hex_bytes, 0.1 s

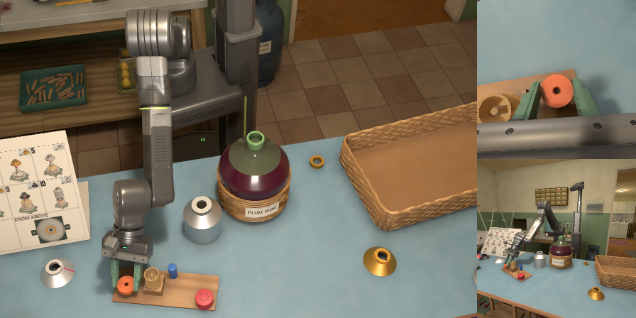R -262 1188 571, -10 83 -55, -98 0 18, 42. Base. Camera 1230, 0 78 62, 100 -1 0

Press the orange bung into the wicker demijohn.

800800800800800800B5A800800800
